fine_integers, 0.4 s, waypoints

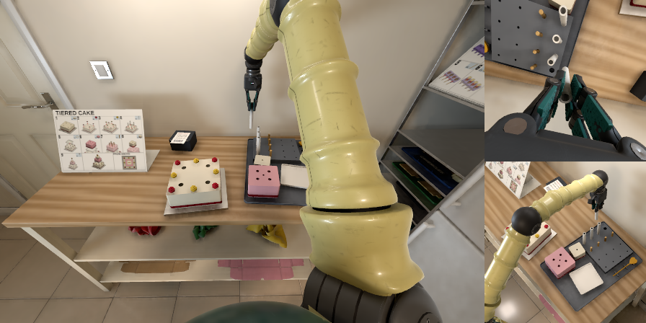R 814 -644 254, 1 0 -100, 65 76 1, 12. Base. Head -37 38. Camera 119 -53 616, 62 -48 -62, -61 -80 0
81377,-64388,25447,10844,29381,50,1237,0,0,0,-6511,6681

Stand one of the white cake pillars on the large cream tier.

79744,-50305,28098,10880,29436,79,0,-2,2,-7,-6491,6681
